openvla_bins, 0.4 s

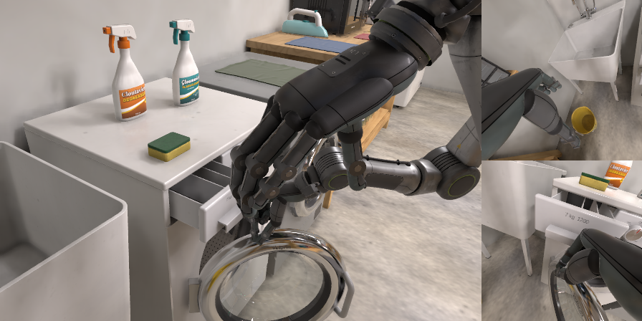R 38 183 867, -28 94 21, -85 -35 40, 0, tips 18 46 148, 20 59 149, 8 52 81, -12 49 72, -26 48 66. L 69 26 405, -4 87 49, 98 -7 21, 114, tips 18 13 147, 25 -124 148, 5 -124 149, -15 -125 145, -33 -123 122. Camera 1291, 4 -87 -49

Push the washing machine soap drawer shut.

84 113 152 128 128 128 0 128 128 128 128 129 128 128 128 130 128 128 130 128 128 130 128 128 128 128 128 128 255 128 128 128 128 128 128 128 128 128 128 128 128 128 128 128
